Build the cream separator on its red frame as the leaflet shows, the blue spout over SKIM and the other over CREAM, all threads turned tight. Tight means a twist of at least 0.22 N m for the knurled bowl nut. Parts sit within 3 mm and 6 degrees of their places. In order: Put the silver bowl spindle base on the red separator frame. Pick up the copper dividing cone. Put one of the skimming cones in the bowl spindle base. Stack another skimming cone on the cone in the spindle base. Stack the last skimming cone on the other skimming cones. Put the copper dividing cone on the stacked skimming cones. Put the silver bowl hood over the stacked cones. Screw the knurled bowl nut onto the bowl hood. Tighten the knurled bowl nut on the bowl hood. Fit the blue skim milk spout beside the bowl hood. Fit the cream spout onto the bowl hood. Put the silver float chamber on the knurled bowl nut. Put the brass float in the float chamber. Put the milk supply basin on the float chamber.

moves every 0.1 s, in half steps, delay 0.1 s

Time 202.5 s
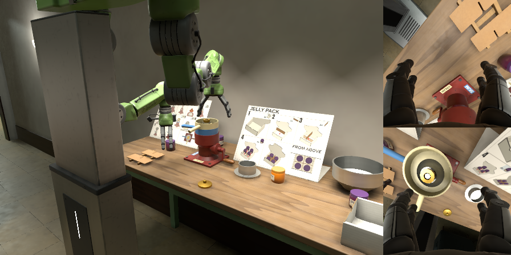C516 R529574573500600501598500478126t518426646i518574646m482574647r482426647e506520501 L469607573500600500492500600126t518574647i518426647m482426647r482574647e419557514

R563528414498492500500e516536443 Le502496502
R562548424498492502500
R559566436498492500500e510520477 Le502508502
R556576446498492500500
R555584453498492498500
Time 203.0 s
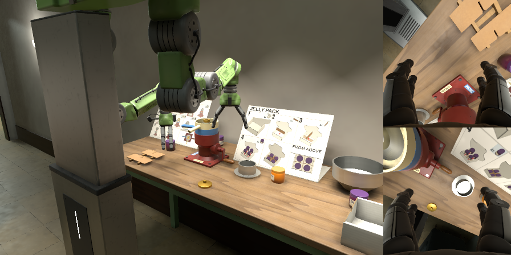C516 R545585554500600500599500485126t518426646i518574646m482574647r482426647e510528486 L469607573500600500492500600126t518574647i518426647m482426647r482574647e420557514

R553588457500494498500
R551586459500496498500
R546582461500496500500
R539566470
R529552477
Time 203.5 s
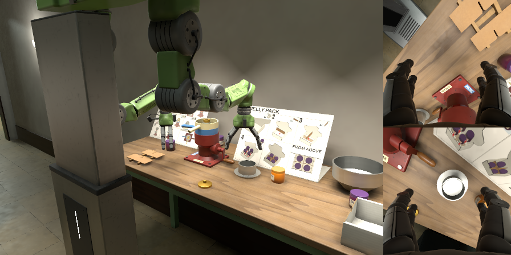C516 R558607544499600499600501490126t518426646i518574646m482574647r482426647e515538481 L469607573500600500492500600126t518574647i518426647m482426647r482574647e420557514

R518530486
R509516491
hold
hold
R498498498
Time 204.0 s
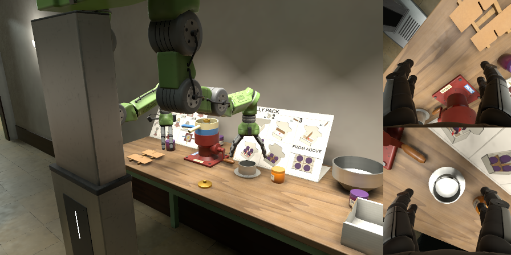C516 R562613541500600500600500490126t518426646i518574646m482574647r482426647e517541480 L469607573500600500492500600126t518574647i518426647m482426647r482574647e420557514

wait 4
R498498500
hold
hold
R498500500
hold
R498502498t500504500i500497500m500498500r500503500e500490502 Le500488500
R498514498t500509500i500491500m500492500r500509500
R498530498t500512500i500488500m500489500r500512500
